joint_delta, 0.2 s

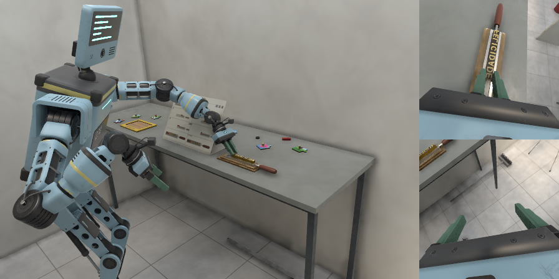R joints 8 56 29 138 -115 86 13, 399 -390 172, 58 16 -80, 27 -96 0, 110. L joints 111 16 -123 56 -45 24 -33, 709 73 48, 42 -51 -75, -76 -65 2, 16. Torso joints 444. Base. Camera 542 -1404 701, 3 93 -36, 100 -6 -6

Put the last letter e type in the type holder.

R500500500500500500500500 L494497503493500500496492
